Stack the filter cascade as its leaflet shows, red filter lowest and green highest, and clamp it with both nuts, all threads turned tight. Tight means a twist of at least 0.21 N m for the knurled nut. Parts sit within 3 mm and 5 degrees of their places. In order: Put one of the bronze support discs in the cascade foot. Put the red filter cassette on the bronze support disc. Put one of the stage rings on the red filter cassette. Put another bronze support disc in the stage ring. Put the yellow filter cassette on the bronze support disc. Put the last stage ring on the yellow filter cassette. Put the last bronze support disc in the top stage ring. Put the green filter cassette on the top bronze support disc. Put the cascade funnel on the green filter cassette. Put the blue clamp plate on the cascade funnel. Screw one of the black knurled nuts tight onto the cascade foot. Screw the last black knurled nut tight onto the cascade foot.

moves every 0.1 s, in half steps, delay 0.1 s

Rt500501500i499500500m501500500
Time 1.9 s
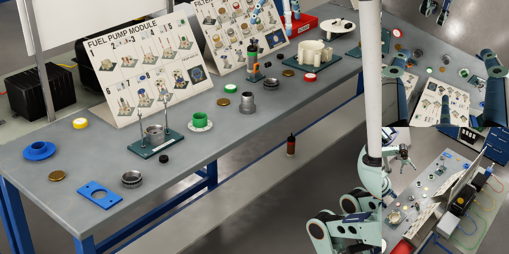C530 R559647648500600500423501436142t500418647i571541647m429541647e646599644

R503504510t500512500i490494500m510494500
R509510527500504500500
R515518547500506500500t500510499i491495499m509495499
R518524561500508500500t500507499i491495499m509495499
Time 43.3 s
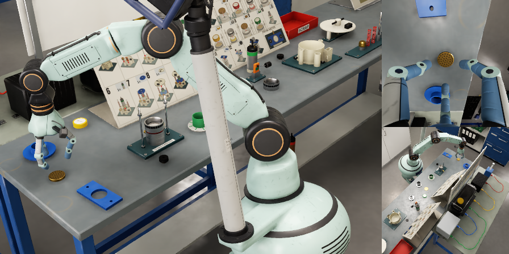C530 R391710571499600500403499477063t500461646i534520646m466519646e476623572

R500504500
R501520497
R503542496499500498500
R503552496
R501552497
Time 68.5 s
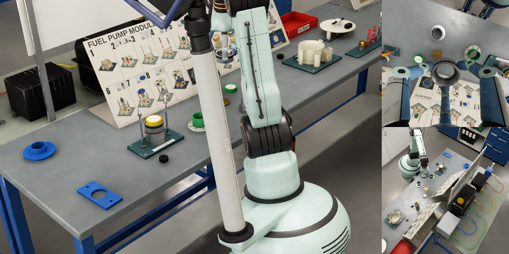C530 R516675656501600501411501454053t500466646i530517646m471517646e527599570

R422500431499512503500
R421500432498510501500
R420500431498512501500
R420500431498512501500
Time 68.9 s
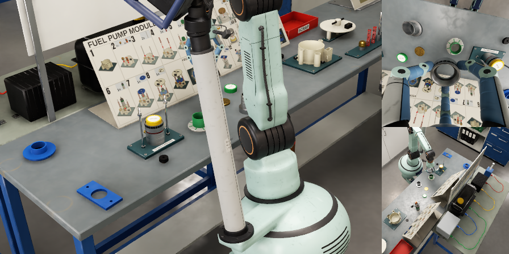C530 R501675642501600501408501461053t500466646i530517646m471517646e532598561

R420500431497510504500
R421500432497510504500
R421502432497510502500
R418506432498508501500
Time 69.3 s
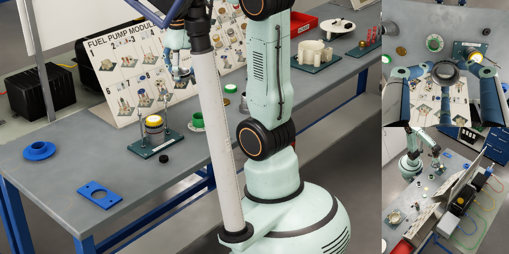C530 R483675627500600501405501469053t500466646i530517646m471517646e538597560

R422512434498508501500
R430516441497506504500
R444526454497504504500
R463536470498504501500
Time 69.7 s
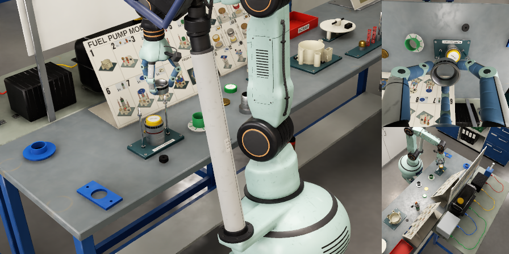C530 R465678612500600501403500475053t500466646i530517646m471517646e539597566

R478546485
R492558493
R499558498
R500546500
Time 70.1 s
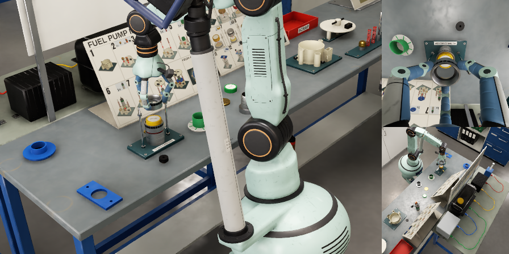C530 R461690609500600500403500477053t500466646i530517646m471517646e535598569

R498528501
R500510500
Ri491492497m508495498
hold
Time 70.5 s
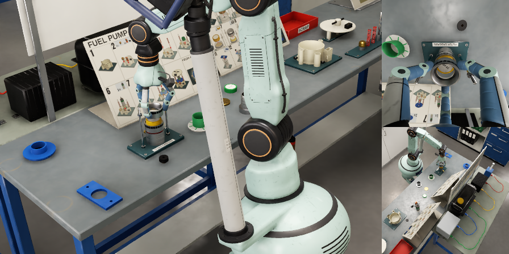C530 R461695609500600500403500477053t500466646i531517646m471517646e533598570

hold
R498510501
R497520502
R497520502
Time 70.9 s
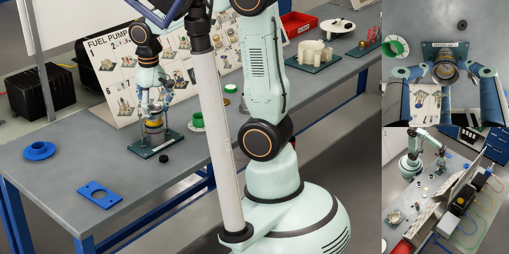C530 R461696609500600500403500477053t500465646i531516646m471517646e532598570

R501516502
R501514502
R500512500
R500506500
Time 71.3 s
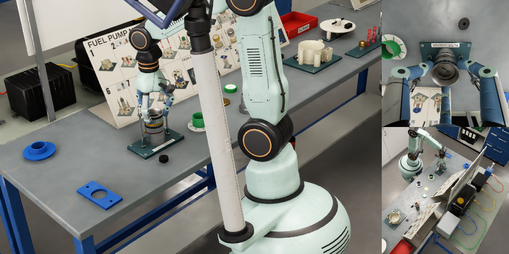C530 R461700609500600500403500477053t500465646i531516646m471517646e530598571

R500502500t500508498i490494497m507494498
hold
hold
Rt500506499i493495498m505496499
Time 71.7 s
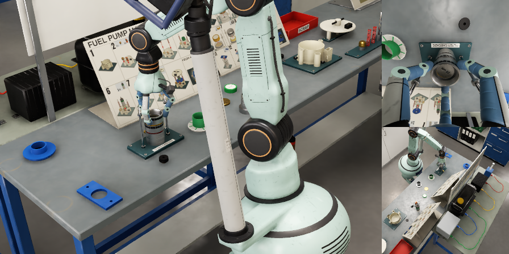C530 R461701609500600500403500477053t500465646i531516646m471516646e530598572

Rt500502500i498499500m502499500
Rt500499500i501501500m499501500
Rt500497500i503502500m497502500
Rt500497500i503501500
hold
Rt500498500i501501500m498501500
Rm498501500
hold
Ri501501500m499501500
R500496500
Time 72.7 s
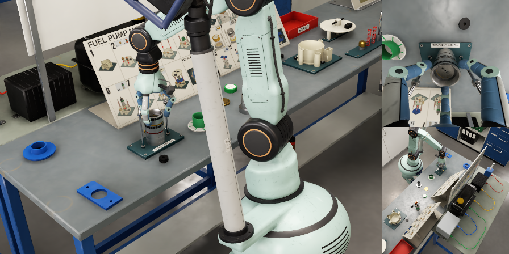C530 R461701609500600500403500477062t500461646i534519646m466519646e530598572

R500478500
R500458500
R500440500
R502430499
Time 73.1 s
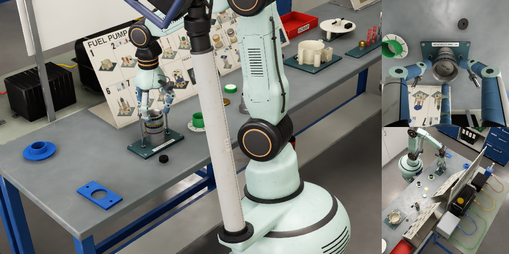C530 R461696609500600500403500477063t500461646i535519646m466520646e532598571

R504434503
R511446512
R527462531
R544472549
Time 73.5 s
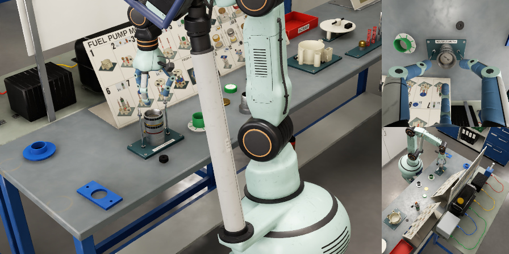C530 R461683610500600500403500477063t500461646i535519646m466520646e536598568

R559482563
R567488575
R569492578
R570496580
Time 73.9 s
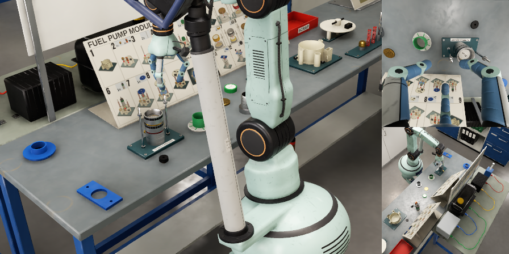C530 R474678624499600499403499477063t500461646i535520646m466520646e537597564

R570500580
R571502582
R571502582
R570506580
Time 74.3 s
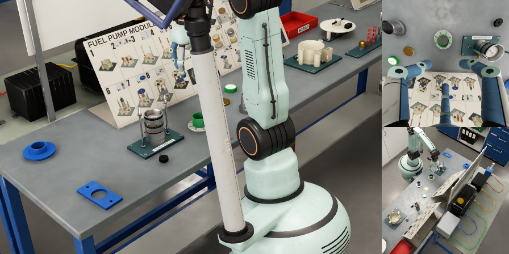C530 R490677641499600499403499477063t500461646i535520646m466520646e531598565

R570516580
R566530577
R562548569
R555566561
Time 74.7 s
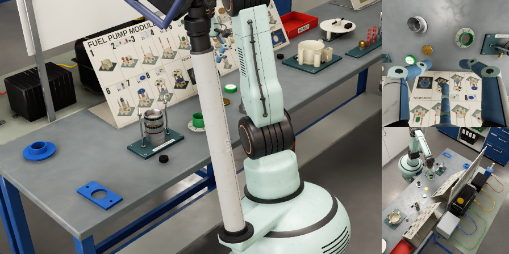C530 R504679656499600499403499477063t500461646i535520646m466520646e526599575

R541580548
R530590536
R519584521
R510576510
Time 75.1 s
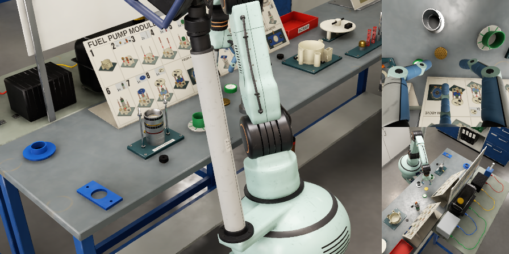C530 R515696669499600499403499477063t500461646i535520646m466520646e525602587

R503558505
R501540502
R500520500
hold
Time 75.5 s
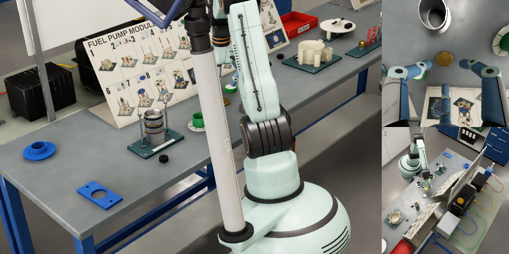C530 R517709670500600499403499477063t500461646i535520646m466520646e524605593

hold
R502522499
R504544500502500499500
R504552500
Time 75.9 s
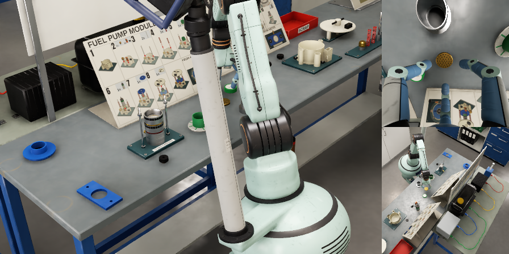C530 R517712670500600500403500477063t500461646i535520646m466520646e524605594

R503550498
R502536499
R501524497
R500512500
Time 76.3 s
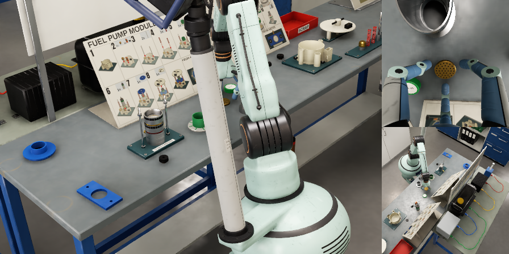C530 R518722670500600500403500477063t500461646i535520646m466520646e523607599

hold
Ri500501501
hold
Rt500505500i495498501m505497500
Rt500511500i490495500m510494500
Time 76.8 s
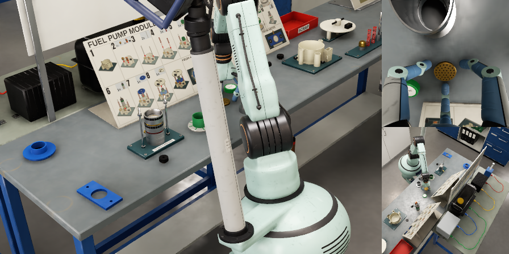C530 R518723670500600500403500477063t500461646i535519646m466520646e523608600

Rt500511500i490495500m510494500
Rt500511500i490495500m510494500
Rt500499500i490495500m499500500
Rt500508496i490495496m512493495
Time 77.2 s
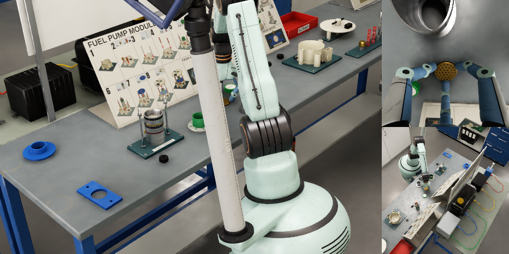C530 R518723670500600500403500477043t500472647i527515647m475515647e523608600

Rt500519491i478487489m524485487
Rt500527487i471483482m533481479
Rt500521491i476486487m527484485
Rt500511495i481491491m519490490
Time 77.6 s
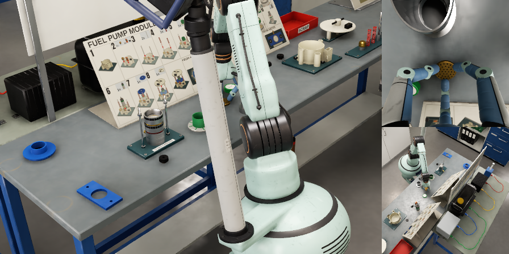C530 R518723670500600501403500477032t500478643i523512644m479511644e523607599

Rt500512495i481491491m520490490
Rt500513495i480490490m521489489
Rt500514494i479489489m522489488
R500504500i478489488m523488487
R500488500t500515493i477488488m524487487
R502464499t500516492i476488487m525487485
R501434497
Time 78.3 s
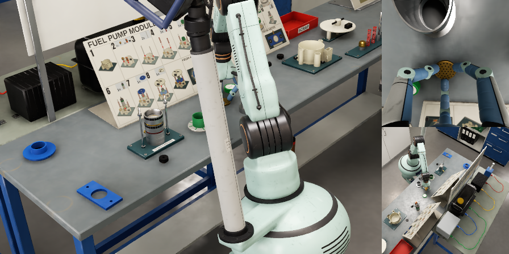C530 R518722670500600500403500477032t500478644i523512644m478511645e523607599

R498416497t500518491i475487485m527486483
R494404494t500519491i474486485m528486483
R489398488t500520490i473486484m529485482
R481400479
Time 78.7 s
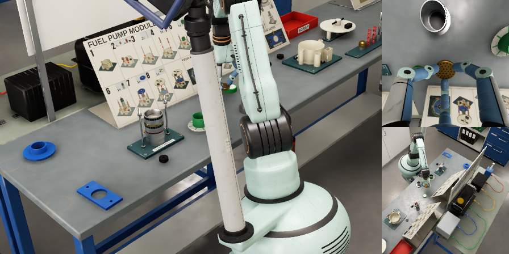C530 R517704669500600501403500477032t500477644i523512644m479511645e524603590

R470406467
R457418453
R448434444
R440454435
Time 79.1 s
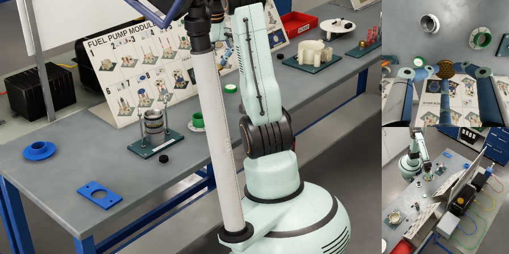C530 R512686664500600501403500477032t500478644i523512644m479511645e526600577

R433470425
R429486423
R428496421
R428500421
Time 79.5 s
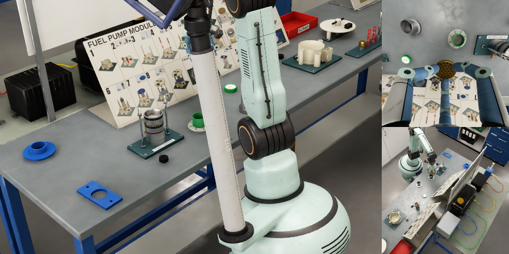C530 R496676647501600501403501477032t500477644i523512645m479511645e530598566

R425500420
R426502422
R428506421
R428510421
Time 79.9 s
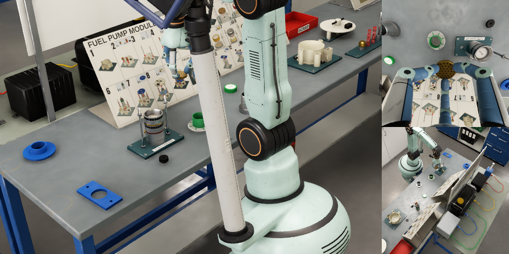C530 R480676629501600502403501477032t500477644i523512645m479511645e536597563

R430514425
R439520436
R453528449
R471542468
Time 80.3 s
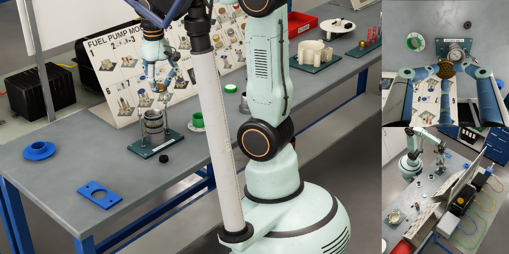C530 R465679614501600502403501477032t500477644i523512645m479511645e537598567

R486550487
R495548496
R499538498
R500520500
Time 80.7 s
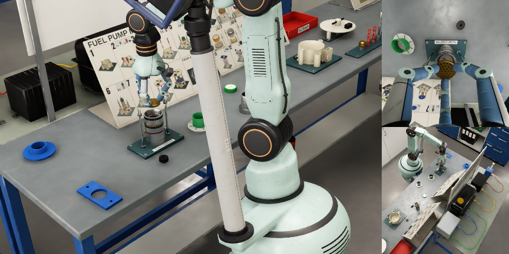C530 R461688609501600501403501477032t500477644i523512645m479511645e534598569

hold
R500500500
hold
R500502500
R498512501498500501500
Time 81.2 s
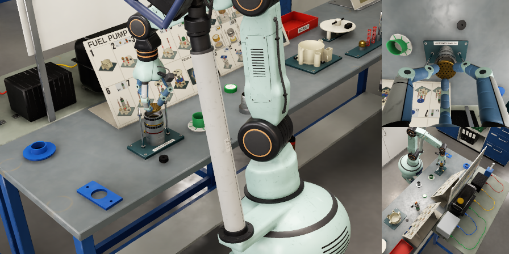C530 R461691609500600501403501477032t500477644i523512645m479511645e534598570

R498520501
R500522500
R499516498
R499508498
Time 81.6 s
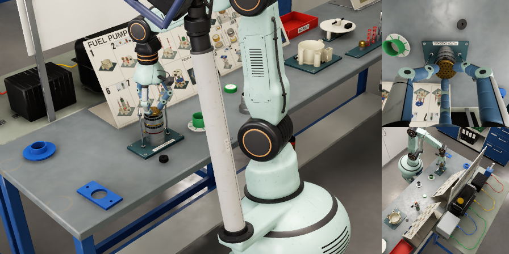C530 R461694609500600500403500477032t500477644i523512645m479511645e532598570

R500502500
hold
R500500500
Rm528485482
Rt500513494i480490490m520489488
Rt500499500i495498498m505499497
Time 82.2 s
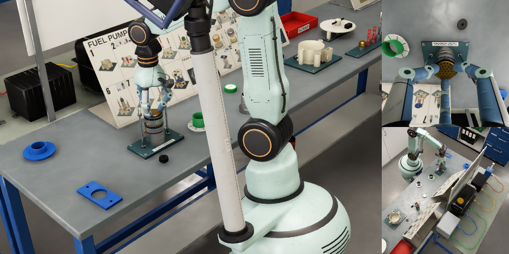C530 R461696609500600500403500477032t500478644i523512645m479511645e532598571

Rt500489502i506505502m493506501
Rt500487503i508506502m490507502
Rt500489502i509506502
Rt500496501i505503501m495503501
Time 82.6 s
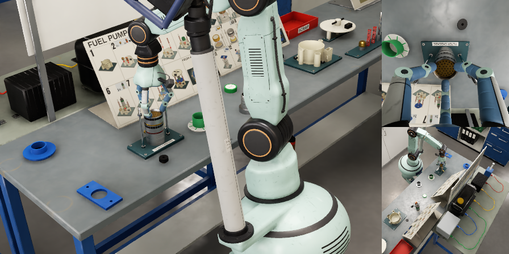C530 R461696609500600500403500477039t500471645i524514645m477513645e532598571

Ri501501500
hold
hold
R500480500t500496500i503502500m497502500
R500458500
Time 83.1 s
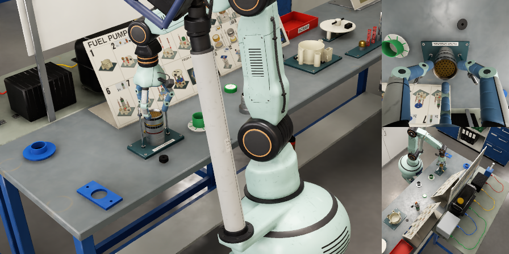C530 R461696609500600500403500477055t500465647i530518646m470518647e532598571

R502446499t500497500
R504440503
R513448518i501500500
R525462536
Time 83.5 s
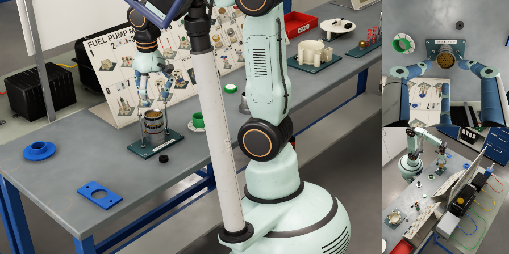C530 R461683610500600500403500477062t500461647i533519646m467520647e536598569

R541474557499502498500
R556482574500504500500
R562490582500504500500
R563494584501504497500
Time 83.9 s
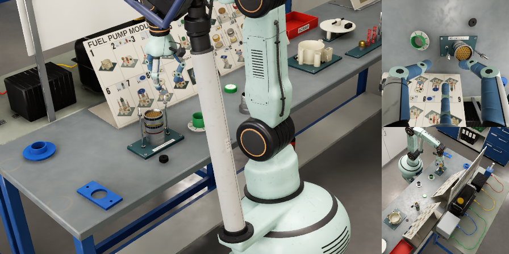C530 R471678623499600499402499479062t500461647i534519646m467520647e536597566

R563498588501504497500
R564500590502506499500
R563500588502506499500
R565500587503506498500
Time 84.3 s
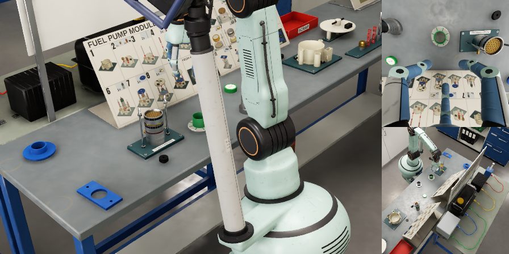C530 R486677642499600499402499482062t500461647i534519646m467520647e530598567

R566502589
R564502590501504497500
R564502590501506497500
R564504590502506499500
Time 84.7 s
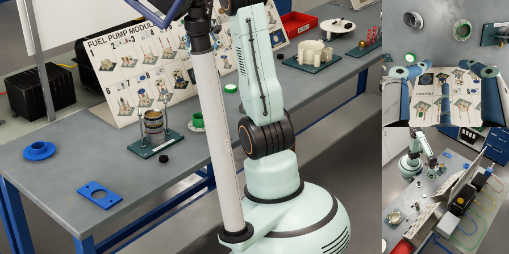C530 R500677662499600499401499486062t500461647i534519646m467520647e525600577

R566512589502506499500
R562522586502506499500
R557538580502506499500
R553556574
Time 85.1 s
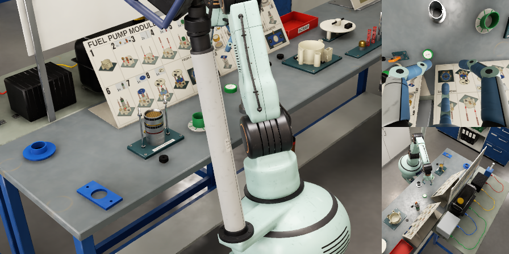C530 R513679678499600499401499489062t500461647i534519646m467520647e524604592

R543576561503504498500
R532588544503504498500
R520588528502504499500
R509578516
